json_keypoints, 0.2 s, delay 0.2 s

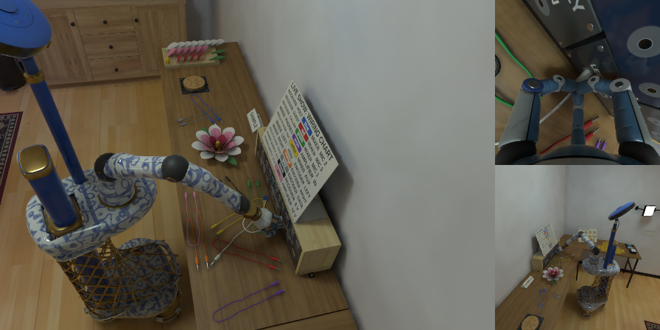R 603 -417 47, 60 -25 -76, 2 -95 32, 1, tips 0 -10 134, 6 3 131, -7 6 135. Base. Camera -31 -1082 1430, 38 56 -74, 86 -52 5
{"arm": {"points": [531.2, -387.0, 138.1, 603.2, -406.5, 43.5, 603.7, -426.6, 50.4], "thumb": [0.0, -10.1, 134.3], "index": [6.0, 2.6, 131.2], "middle": [-7.2, 5.7, 134.6]}, "base": [0.0, 0.0, 0.000]}

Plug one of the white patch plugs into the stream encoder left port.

{"arm": {"points": [510.2, -379.1, 155.7, 580.2, -357.8, 46.5, 582.3, -459.9, 81.1], "thumb": [0.0, -47.3, 146.5], "index": [51.2, 30.1, 146.5], "middle": [-42.1, 24.2, 146.3]}}
